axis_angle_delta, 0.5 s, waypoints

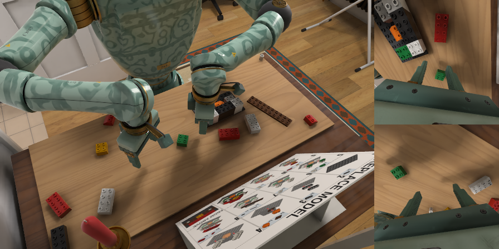R 527 -229 882, 0 0 -100, 59 -81 -1, 78. L 518 -41 867, -1 1 -100, 83 -56 -1, 46. Base. Camera 864 -292 1470, -50 28 -82, 49 87 0

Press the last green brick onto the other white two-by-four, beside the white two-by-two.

right position: 3.5 -10.7 -2.3; rotation: 0.01 0.00 1.00 16.3
left position: -1.1 -6.3 -2.4; rotation: -0.07 -0.07 -0.99 5.8
base: 0.0 0.0 0.0
